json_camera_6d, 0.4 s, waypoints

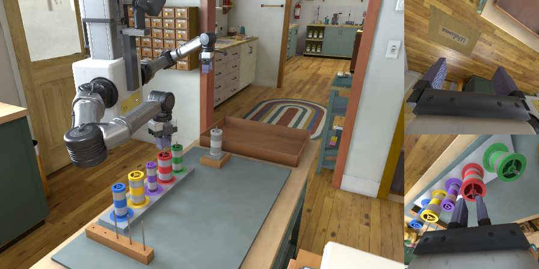R -145 38 1167, 0 92 40, 80 -24 55, 20. L 33 -383 1816, 0 92 40, -21 39 -90, 94. Base. Camera 1513, 0 -92 -40
{"right": {"position": [-0.145, 0.038, 1.167], "rotation": [-0.601, -0.322, 0.732, 0.800, -0.237, 0.552], "gripper": 0.020}, "left": {"position": [0.033, -0.383, 1.816], "rotation": [0.977, 0.089, -0.194, -0.214, 0.391, -0.895], "gripper": 0.094}, "base": [0.000, 0.000, 0.000]}

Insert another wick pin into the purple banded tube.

{"right": {"position": [-0.170, 0.040, 1.082], "rotation": [-0.600, -0.322, 0.732, 0.800, -0.236, 0.552], "gripper": 0.023}, "left": {"position": [0.032, -0.383, 1.816], "rotation": [0.977, 0.090, -0.194, -0.214, 0.391, -0.895], "gripper": 0.094}, "base": [0.000, 0.000, 0.000]}
